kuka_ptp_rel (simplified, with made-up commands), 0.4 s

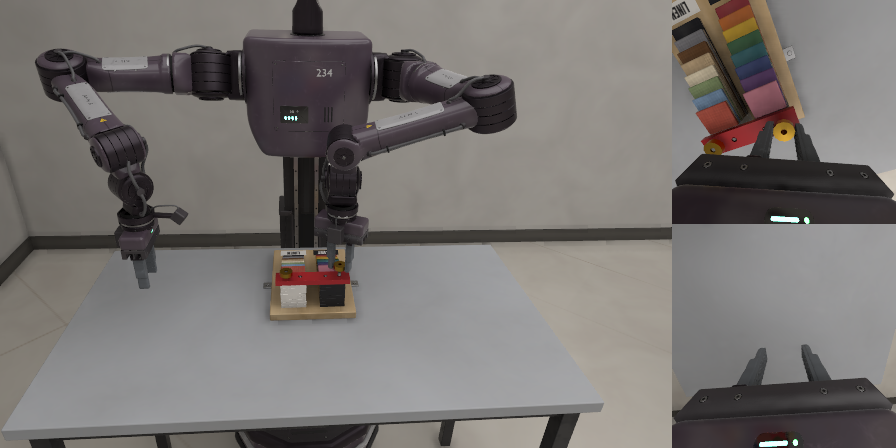R joints 109 82 -128 122 -72 -7 -142, 347 -354 972, 0 0 -100, 100 -1 0, 49. L joints 93 24 -111 123 -71 -9 161, 316 62 967, 0 0 -100, 44 90 0, 29. Torso joints 837. Base. Camera 1225 -48 1553, -88 9 -47, 9 100 3

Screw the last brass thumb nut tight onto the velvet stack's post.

L: PTP_REL {A1 -1.13, A2 -0.11, A3 -0.88, A4 -0.78, A5 0.78, A6 -1.33, A7 -0.78}
L: GRIP(0.0)
